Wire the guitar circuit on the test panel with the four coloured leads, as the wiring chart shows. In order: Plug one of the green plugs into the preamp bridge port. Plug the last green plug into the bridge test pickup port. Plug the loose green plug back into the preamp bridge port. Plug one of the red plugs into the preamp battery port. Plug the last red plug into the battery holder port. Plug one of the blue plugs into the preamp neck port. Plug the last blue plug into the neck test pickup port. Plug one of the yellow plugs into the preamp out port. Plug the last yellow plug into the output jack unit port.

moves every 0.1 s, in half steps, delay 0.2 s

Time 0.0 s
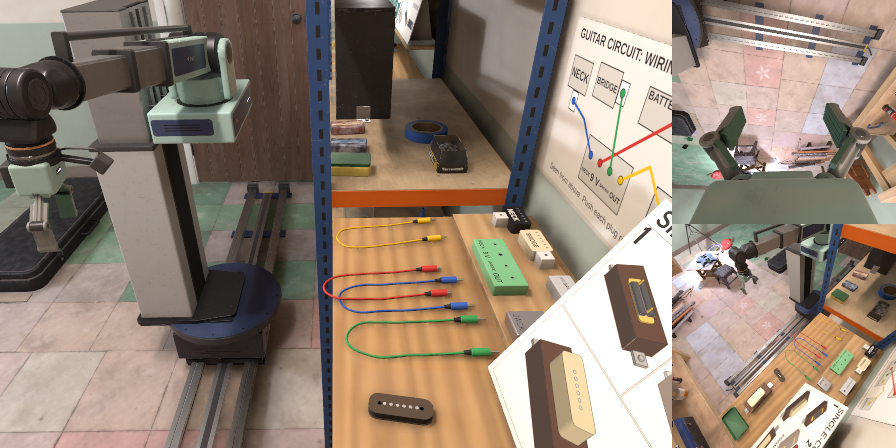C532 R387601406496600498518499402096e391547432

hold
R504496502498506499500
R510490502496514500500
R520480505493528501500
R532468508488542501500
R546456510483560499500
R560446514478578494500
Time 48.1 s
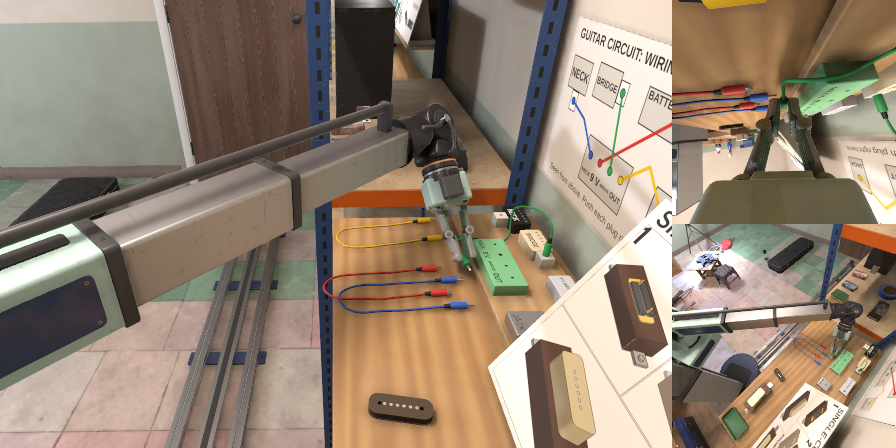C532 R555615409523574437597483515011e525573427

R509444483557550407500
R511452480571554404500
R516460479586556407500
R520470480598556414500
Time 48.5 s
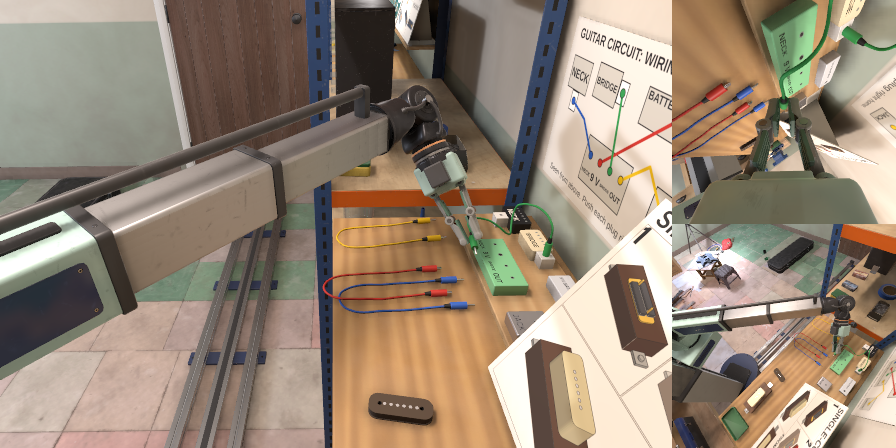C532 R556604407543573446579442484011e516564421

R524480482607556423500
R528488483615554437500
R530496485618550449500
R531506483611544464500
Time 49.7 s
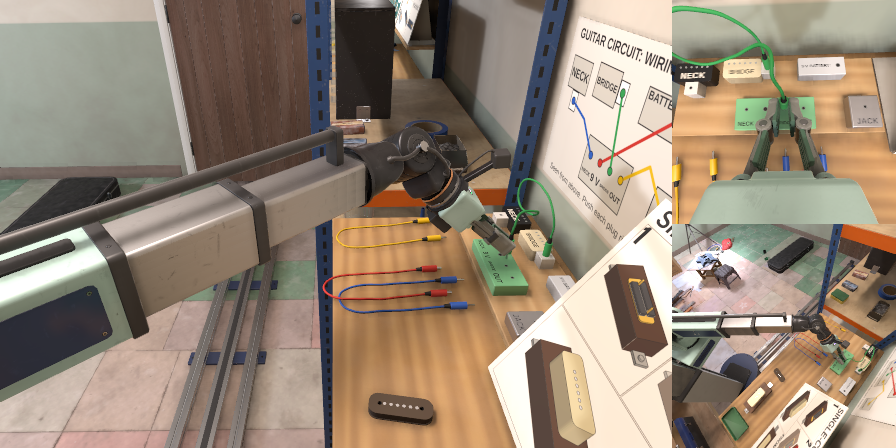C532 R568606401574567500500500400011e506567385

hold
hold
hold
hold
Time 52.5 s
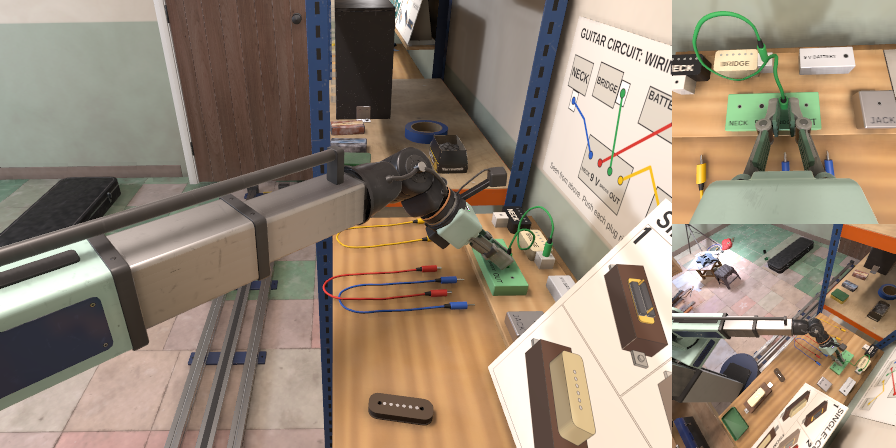C532 R568612401576565500500500400011e506574385

R500498500
hold
hold
hold
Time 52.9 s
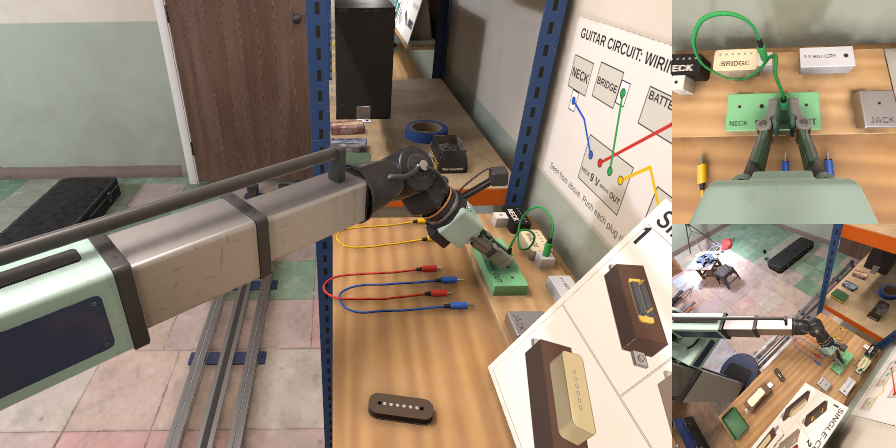C532 R568612401575567500500500400011e506574385

hold
R499498499500500500515
R499500499500500500510
R493494499
R483488500
R467476501
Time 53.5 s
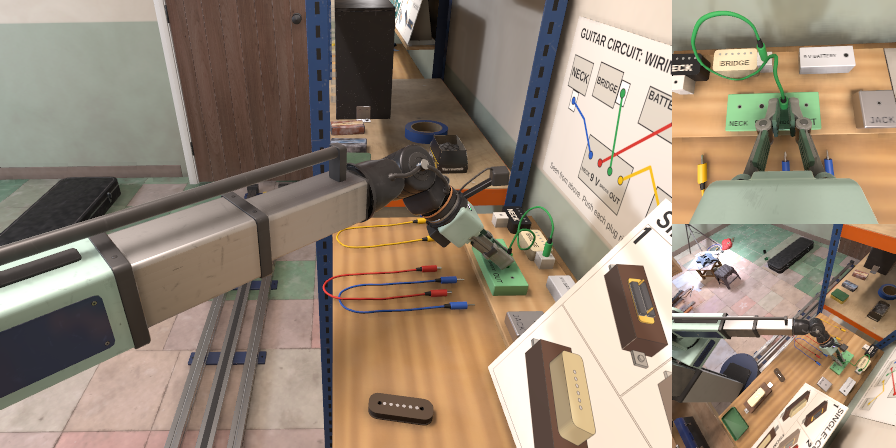C532 R568612401574567500500500400015e507573385

R448466501
R424458499
R407458496501500501497
R402474489501498504500
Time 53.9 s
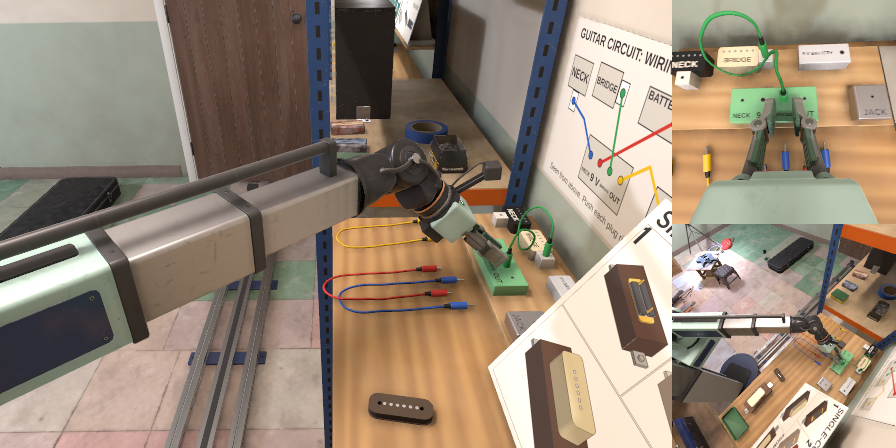C532 R564609401574567500500500400021e502571384

R408496484500496508500
R428524475500494514500
R445544470498494518500
R462556467498492521500
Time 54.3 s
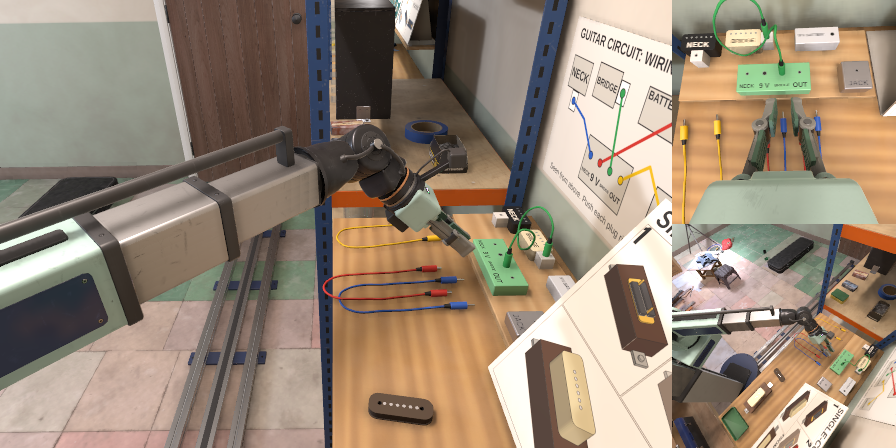C532 R549604399573568501501500400018e489566382

R473556470500492520500
R482546476500494517500
R489534483500496511500
R494520489
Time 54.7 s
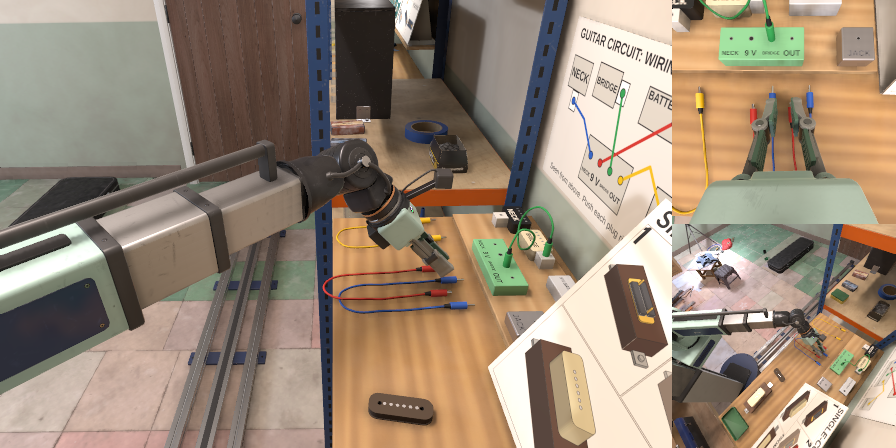C532 R541612395566575503505500400018e486569376

R497512494
hold
hold
hold
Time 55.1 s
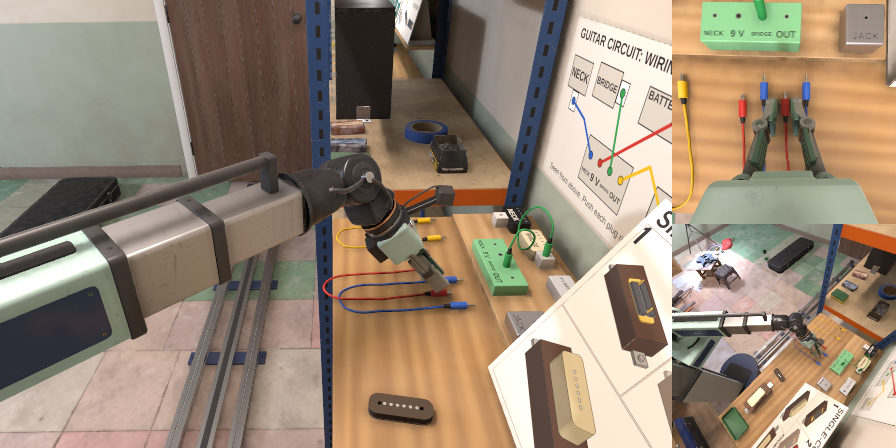C532 R540616392562578504507500400018e486571373

hold
R500502500
R499506499
R499510499
R499512499
R499512499
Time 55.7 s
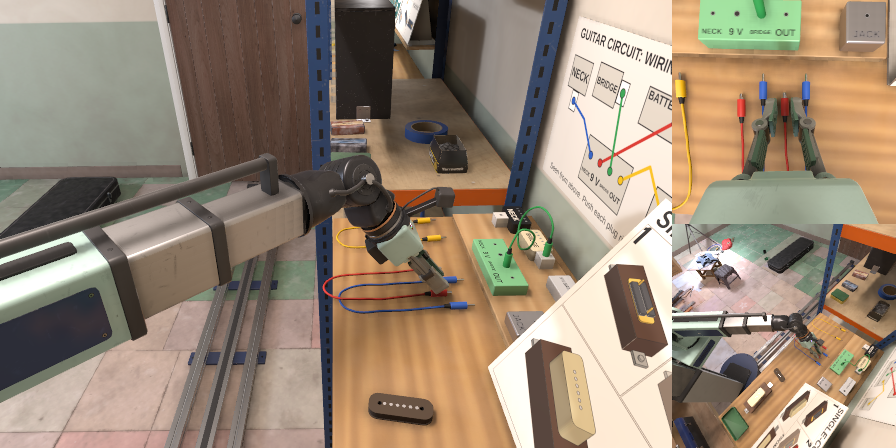C532 R540617392562579504507500400018e486571373

R500514500
R500514500
R500516500
R500514500
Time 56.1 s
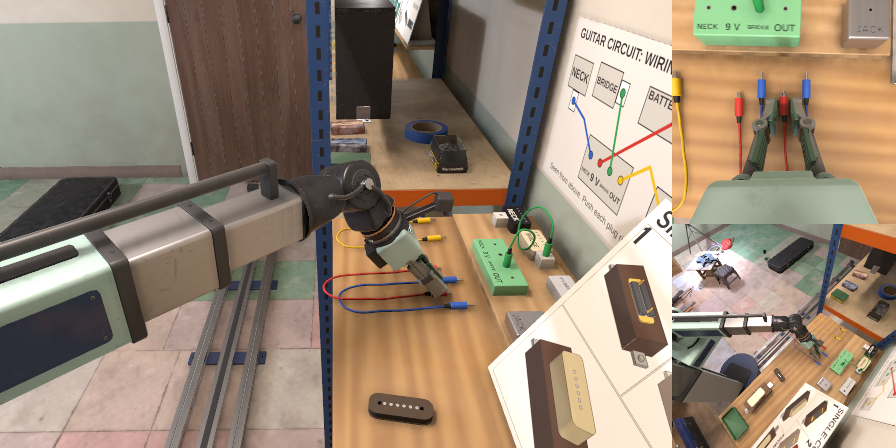C532 R540619392562578504507500400018e486573373

R500510500
R500506500
hold
R500502500500502500482
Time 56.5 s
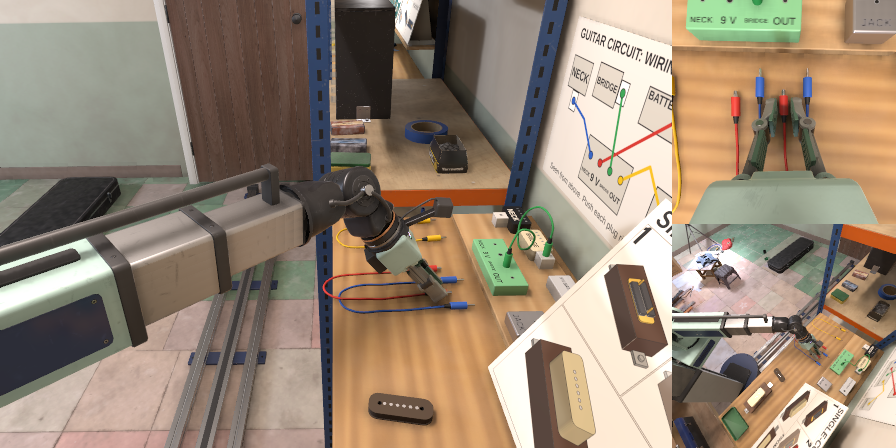C532 R540621392562579504507500400018e486575373

hold
hold
hold
hold
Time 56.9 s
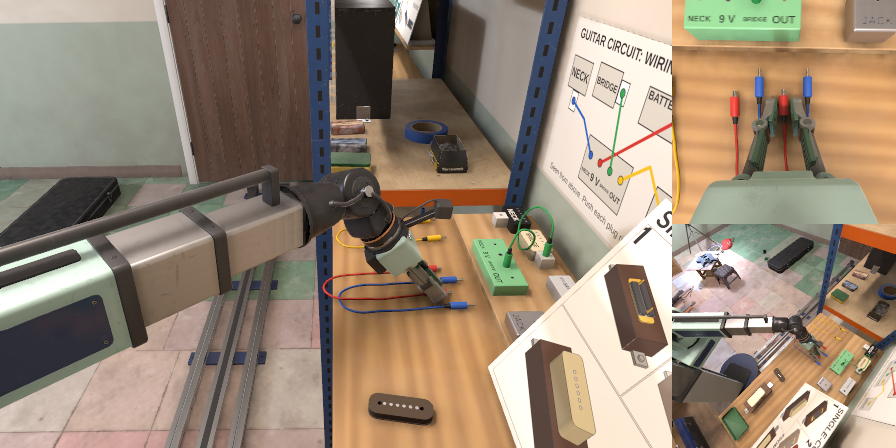C532 R540621392562578504506500400017e486575373

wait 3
R500488500496494501500
R500476500490488499500
R501456501480474497500
R506442503469460494500
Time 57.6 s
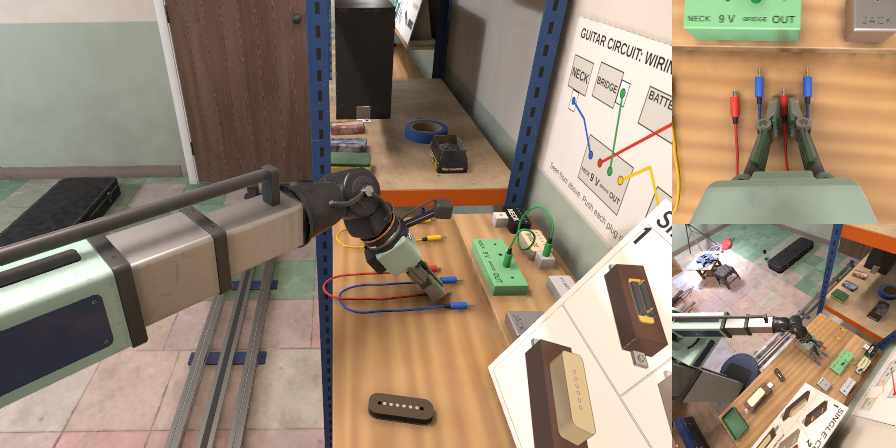C532 R540621392562579504506500400011e486575373

R511434509452442491500
R517432514435424488500
R524442521419408487500
R529452527408398484500
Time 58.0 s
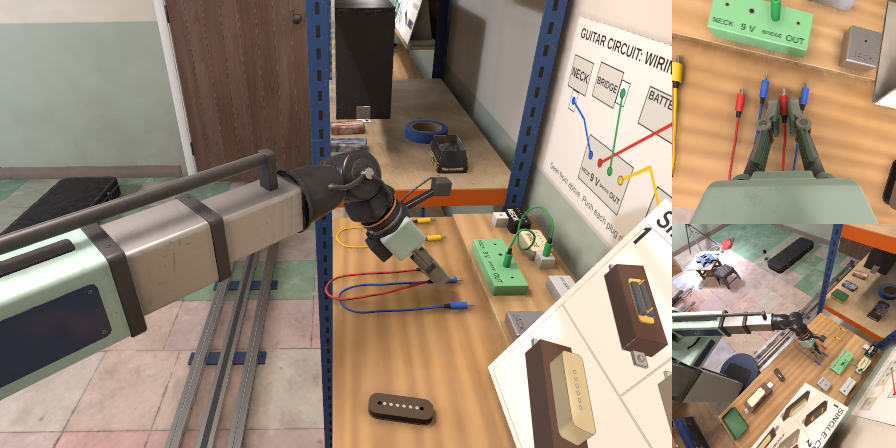C532 R541613393563578504525485404011e486569374

R535462530400392484500
R537468531395388482500
R541474530391388484500
R544478530390390485500
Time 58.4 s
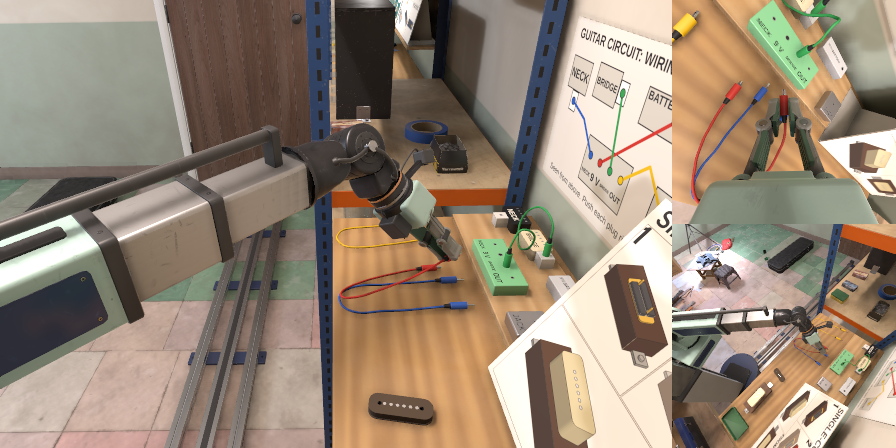C532 R545605396567574503564445446011e488563378

R549484530387392485500
R553490532387394485500
R556496532384396485500
R556500532384400485500
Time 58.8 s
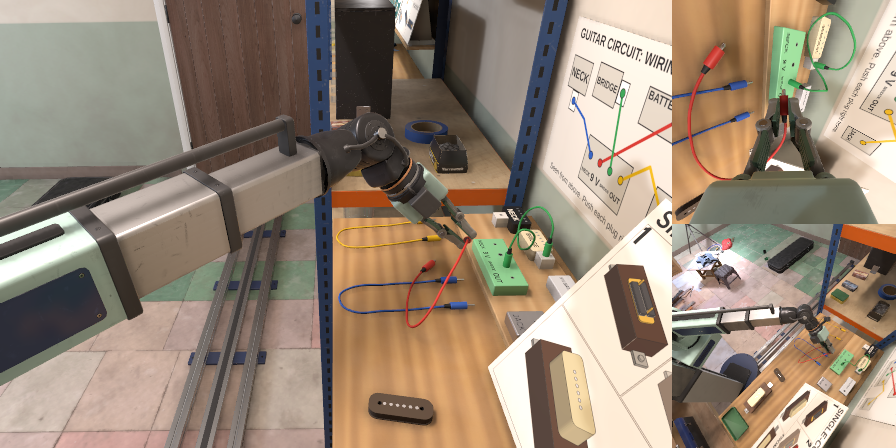C532 R552601401572570502567431528011e492562383

R556508529393412488500
R552518524407424488500
R545528517428444492500
R537532512451460495500
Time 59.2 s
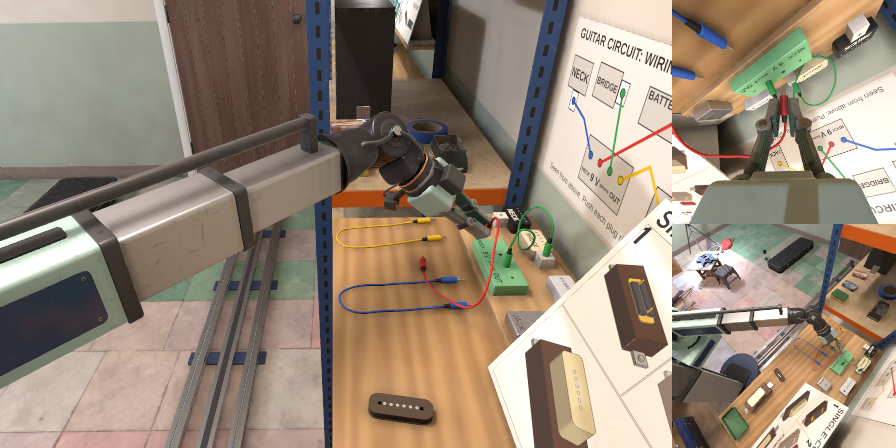C532 R560601406576565500528466590011e499564389

R527532507472476497500
R517528503
R508518503
hold
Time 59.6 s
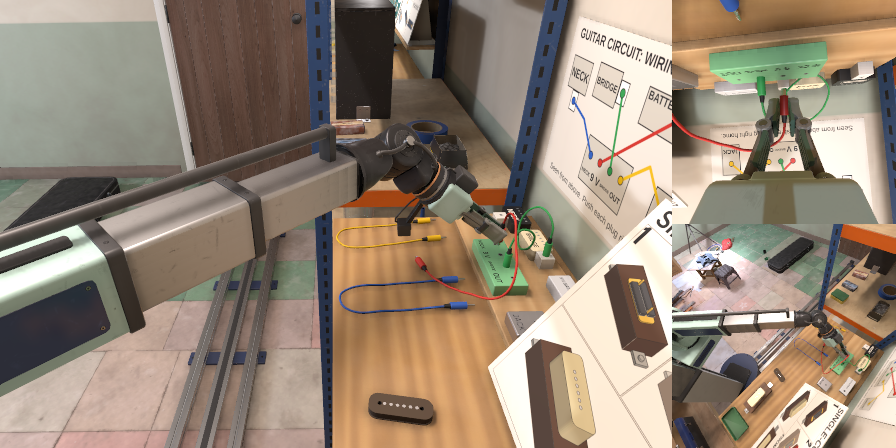C532 R567605408578562500502497600011e504570392

R501504501
R500502500
hold
hold
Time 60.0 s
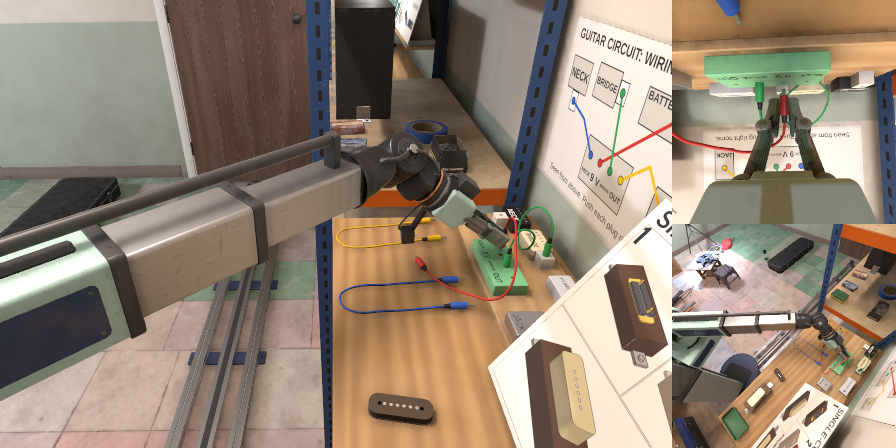C532 R568607409579562500500500600011e505572392

hold
R501506499
R501512499
R501516499
R500514500
R500514500
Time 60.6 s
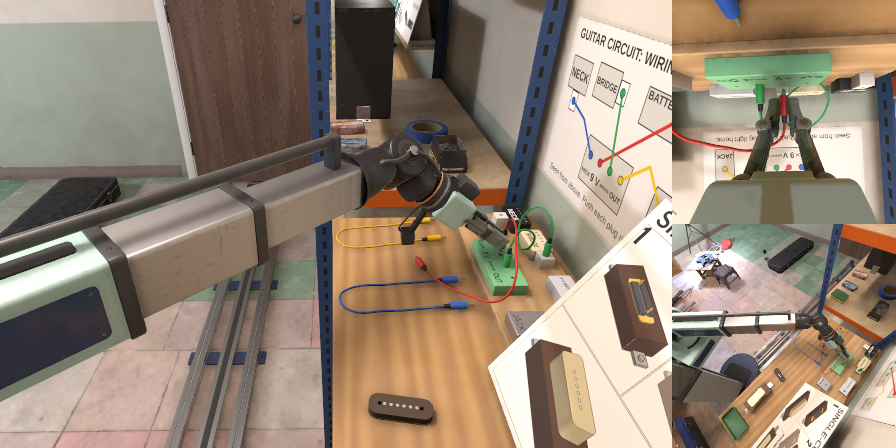C532 R568608409579562500500499600011e505573392

R500512500499500501500
hold
hold
hold
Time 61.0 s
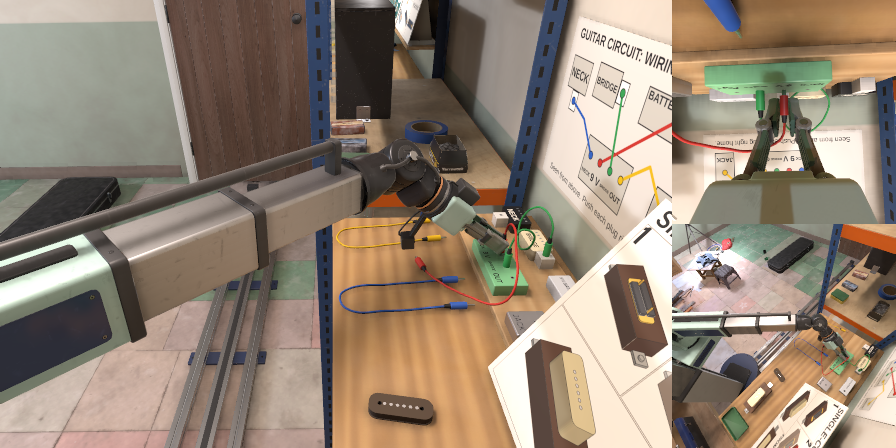C532 R568610409579562500500499600011e505574392

hold
R499508499
R499512499
R499516499
R500518500
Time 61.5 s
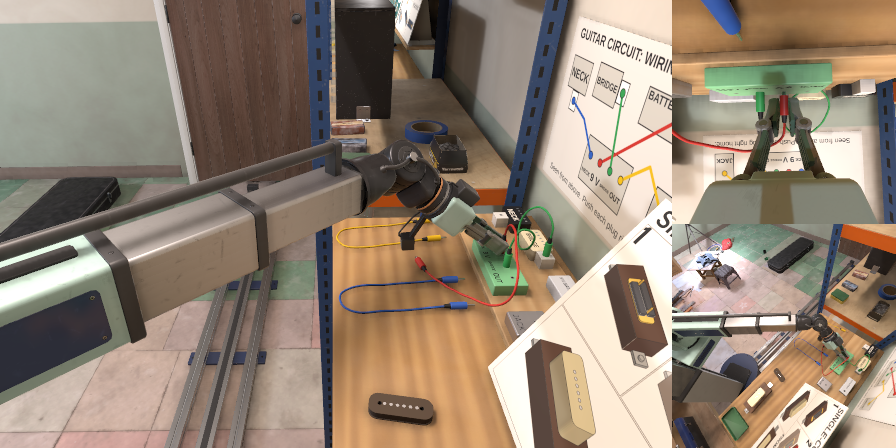C532 R568611409579562500500500600011e505575392

R500520500
R500518500
hold
hold
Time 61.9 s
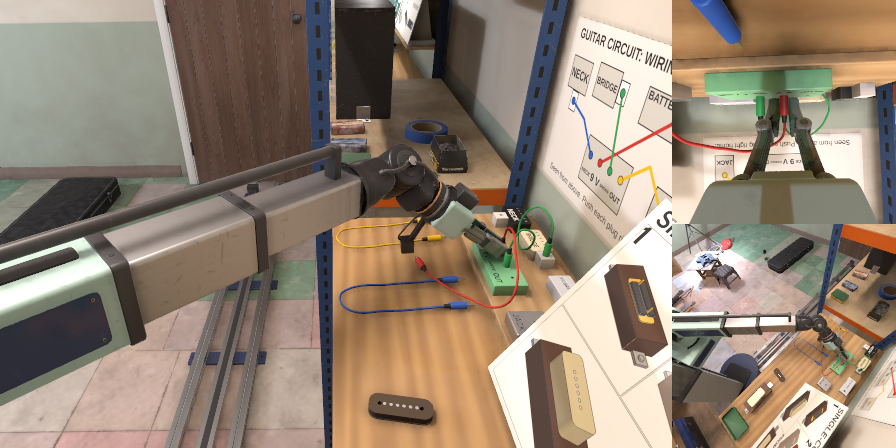C532 R568612409579561500500500600011e505576392

R501512499
R501506499
R501502499
R501500499
R500498500
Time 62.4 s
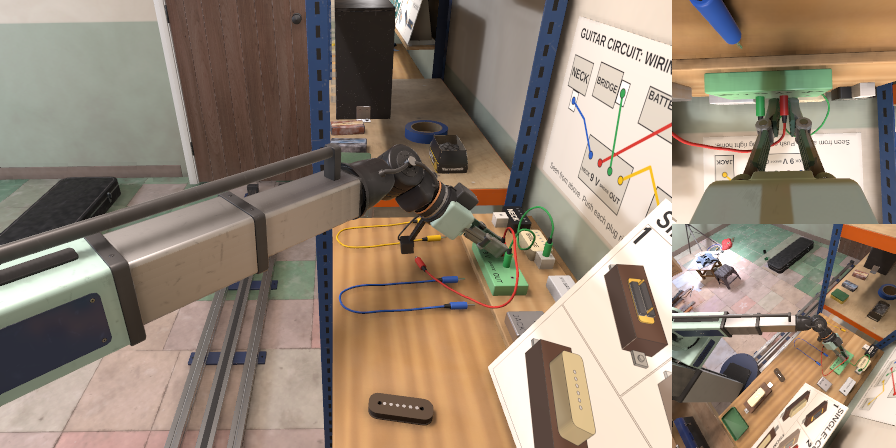C532 R568612409579561500500500600011e505576392

hold
hold
R499496499
R499494499
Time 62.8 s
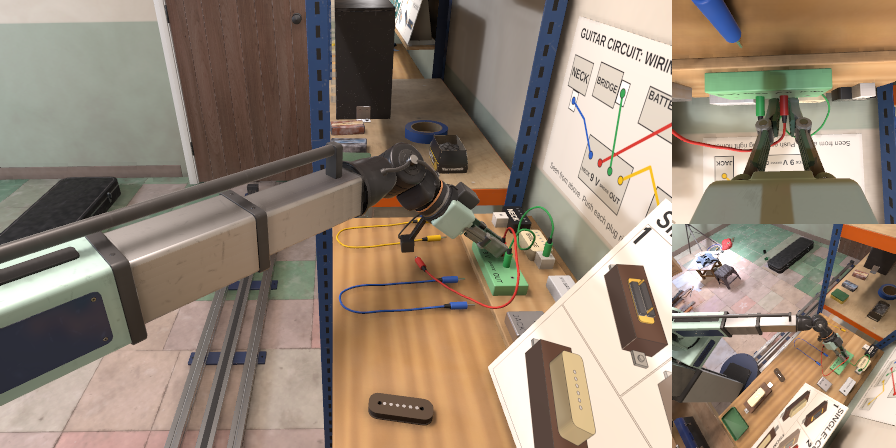C532 R568612409578562500500500600011e505576392

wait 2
R499496499500500497514
R499496499500500497510
R493492499
R484490501
R470478501504502501500
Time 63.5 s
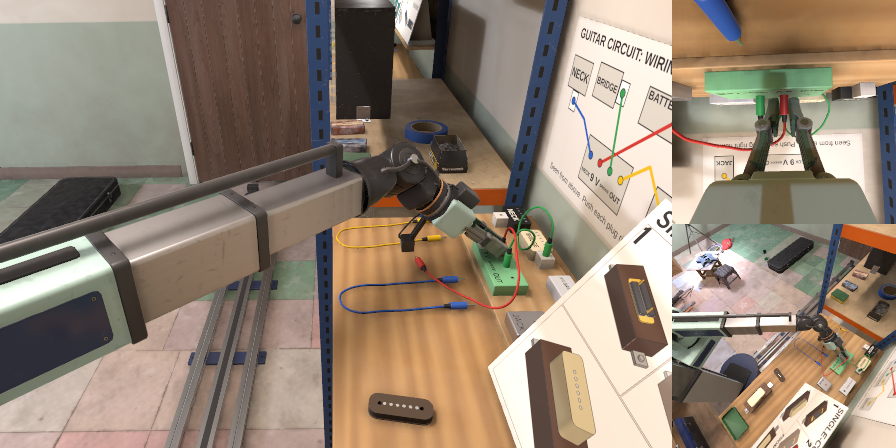C532 R568612408579562500500500600019e505575392

R456462501511504500500
R443446500528510503500
R438438500547518505500
R441438500572530513500
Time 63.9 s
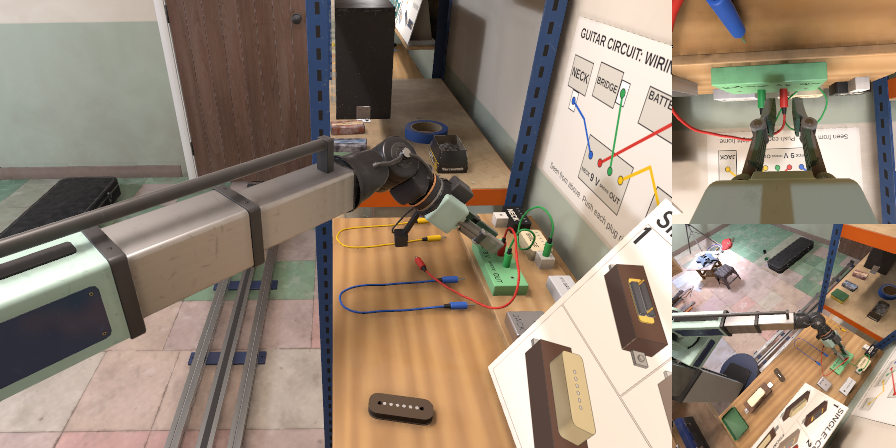C532 R564608409579562501501498600021e501572391

R449446500592540522500
R463458500607550535500
R475472497616556546500
R483480497616562557500
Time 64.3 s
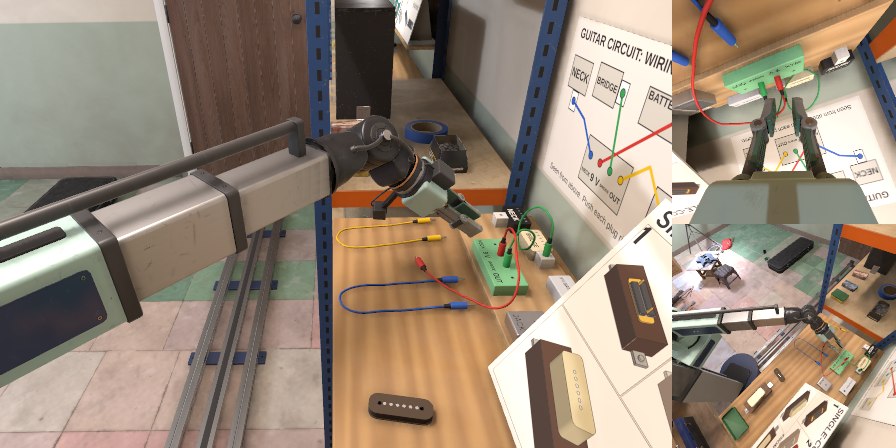C532 R555599409576564511515466593021e494563385

R486486497610566566500
R489488497601570574500
R489490497596572580500
R489494497588576587500
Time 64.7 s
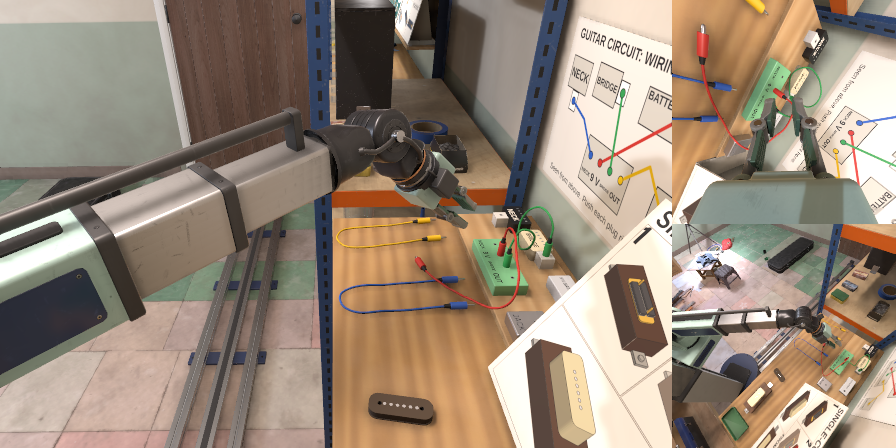C532 R551595408564570531555430546021e496557375

R487498496581578591500
R486502497576580594500
R487506496570582600500
R487508496563584604500
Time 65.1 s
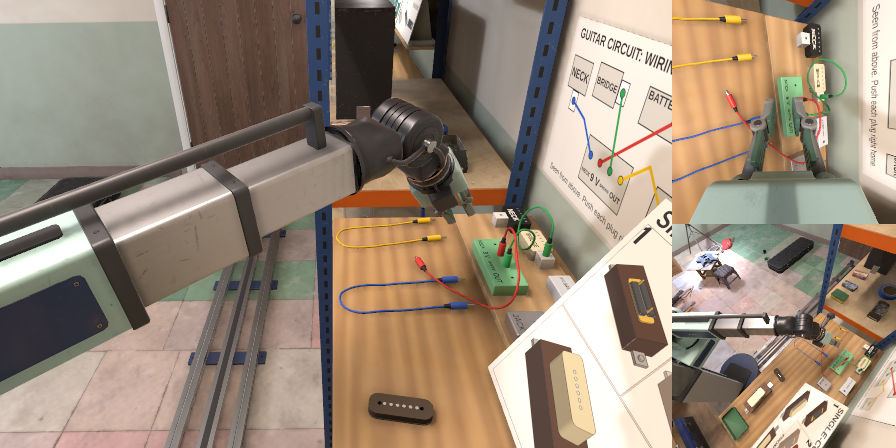C532 R550594408546576546588456484021e503553367

R489510494554584606500
R487510496544584611500
R487514496537584615500
R487518496529582618500
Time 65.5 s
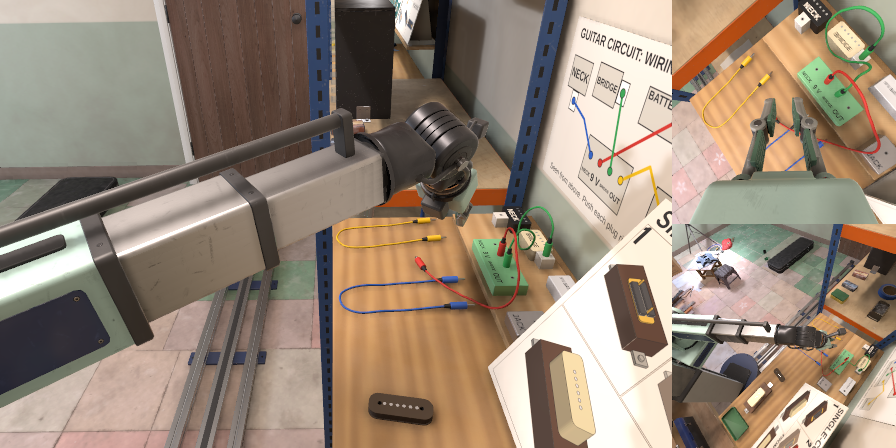C532 R548595407527577558577519439021e511554361

R486524494523580620523
R486532494517576623500
R486538494513574625500
R489544494505570627500
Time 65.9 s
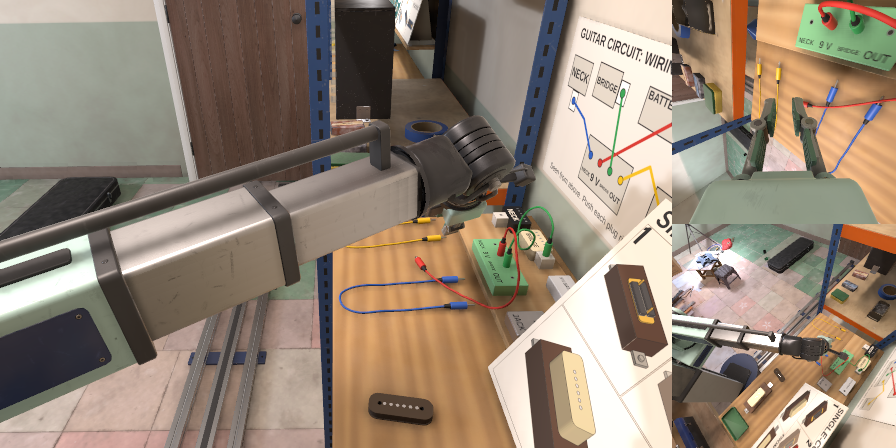C532 R545598406506576565516563424021e520557357

R489548494495566629500
R489546494488556622500
R490540496482548610500
R490532496481534586500
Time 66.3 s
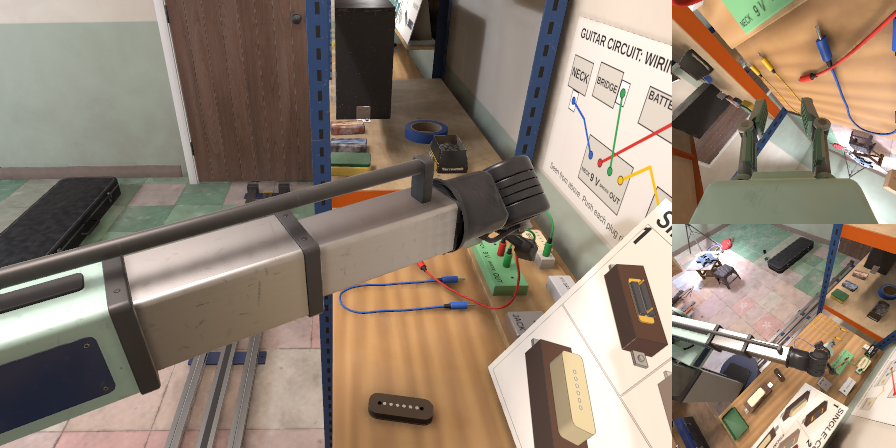C532 R543605405482568571444552436044e531566354

R494522497484524561500
R497514497488512537500
R499508499494506520500
hold
